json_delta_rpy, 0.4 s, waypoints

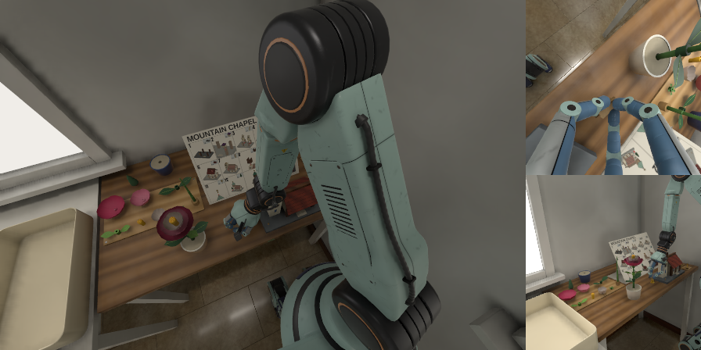R 283 218 87, 4 49 -87, 91 35 24, 7, tips 0 -14 146, 6 4 145, -11 7 146. Base. Camera 38 189 763, 52 -17 -84, -31 -95 0

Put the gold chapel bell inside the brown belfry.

{"arm": {"position": {"x": 7.3, "y": -23.1, "z": 98.7}, "rotation": {"roll": 1.3, "pitch": 0.5, "yaw": 1.8}, "grip": 0.00, "thumb": {"thumb_x": 0.0, "thumb_y": 7.4, "thumb_z": -3.9}, "index": {"index_x": -5.6, "index_y": -3.3, "index_z": -3.2}, "middle": {"middle_x": 7.4, "middle_y": -6.8, "middle_z": -4.6}}, "base": {"forward": -0.1, "left": 0.2, "turn_left": 0.0}}
